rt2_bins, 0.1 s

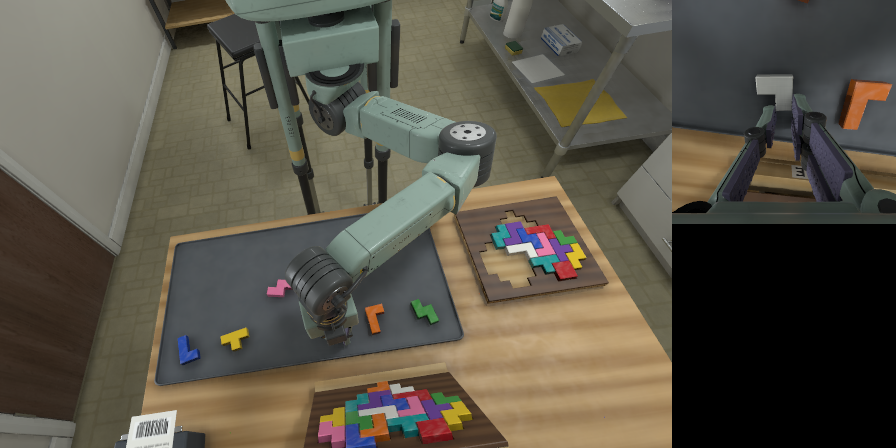R 738 -92 30, 0 0 -100, -13 99 0, 16. Base. Camera 942 -56 704, -56 0 -83, 14 98 -10

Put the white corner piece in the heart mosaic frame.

0 127 129 134 128 128 131 235 128 128 128
